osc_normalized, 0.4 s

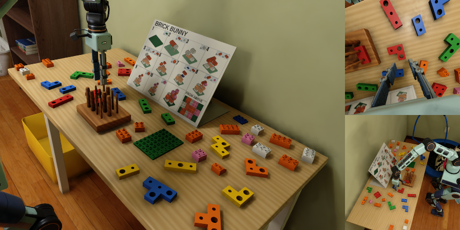R 488 370 70, -1 0 -100, -7 100 0, 43. Base. Camera 119 -584 539, 52 67 -53, 81 -58 7

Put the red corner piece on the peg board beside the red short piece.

[-0.002, 0.003, -0.018, 0.000, 0.000, 0.000, 0.38, 0.000, 0.000, 0.000]
